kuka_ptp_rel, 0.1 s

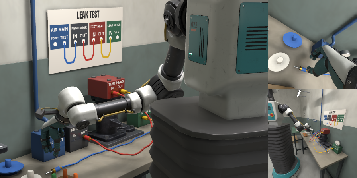R joints -16 39 102 0 -78 83, 325 -512 872, -1 -1 -100, 35 -94 1, 30, tips 16 25 125, 23 70 126, 6 70 125, -10 40 66, -21 39 59. Torso joints 452. Base. Camera 564 889 1411, -35 -91 -22, -94 35 1

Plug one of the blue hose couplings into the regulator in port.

PTP_REL {A1 -0.97, A2 -1.30, A3 -0.75, A4 -1.65, A5 2.29, A6 0.06}
GRIP(30.3)
